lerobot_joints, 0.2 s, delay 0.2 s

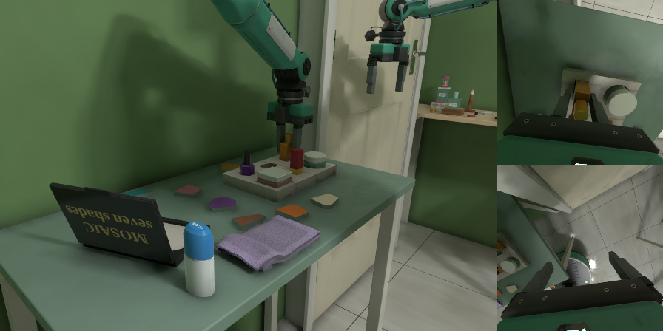R joints 85 48 -100 101 -97 77 -125, 581 -253 195, 0 0 -100, 0 -100 0, 110. L joints 78 16 -113 77 85 -63 -10, 610 62 51, -2 1 -100, -96 -28 1, 37. Torso joints 704. Camera -117 626 304, 81 -50 -31, -52 -85 1
{"right_j1.pos": 84.6, "right_j2.pos": 47.8, "right_j3.pos": -100.4, "right_j4.pos": 101.3, "right_j5.pos": -96.6, "right_j6.pos": 76.6, "right_j7.pos": -125.4, "right_grip.pos": 100, "left_j1.pos": 78.2, "left_j2.pos": 16.4, "left_j3.pos": -113.0, "left_j4.pos": 76.8, "left_j5.pos": 84.5, "left_j6.pos": -62.8, "left_j7.pos": -10.0, "left_grip.pos": 33, "t1.pos": 703.9}

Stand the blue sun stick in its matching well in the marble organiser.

{"right_j1.pos": 84.7, "right_j2.pos": 47.8, "right_j3.pos": -100.4, "right_j4.pos": 101.3, "right_j5.pos": -96.6, "right_j6.pos": 76.6, "right_j7.pos": -125.4, "right_grip.pos": 100, "left_j1.pos": 79.7, "left_j2.pos": 17.2, "left_j3.pos": -112.2, "left_j4.pos": 78.7, "left_j5.pos": 85.0, "left_j6.pos": -64.3, "left_j7.pos": -9.4, "left_grip.pos": 51, "t1.pos": 704.0}
